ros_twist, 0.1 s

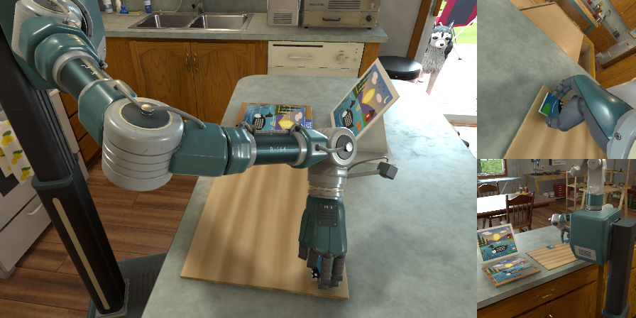R 505 -506 960, -2 -1 -100, -34 -94 2, 46, tips 15 14 124, 24 75 125, 6 74 125, -10 40 62, -21 39 56. Base. Camera 287 -835 1472, 15 80 -58, 98 -20 -2

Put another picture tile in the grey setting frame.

twist: {linear: {x: 0.000, y: 0.030, z: 0.068}, angular: {x: 0.01, y: 0.01, z: 0.18}}
gripper: {position: 0.031}
thumb: {thumb_x: 0.000, thumb_y: 0.000, thumb_z: 0.000}
index: {index_x: 0.000, index_y: 0.000, index_z: 0.000}
middle: {middle_x: 0.000, middle_y: 0.000, middle_z: 0.000}
ring: {ring_x: 0.001, ring_y: -0.001, ring_z: -0.017}
little: {little_x: 0.000, little_y: 0.000, little_z: 0.000}
cmd_vel: {linear: {x: 0.000, y: 0.000}, angular: {z: 0.00}}
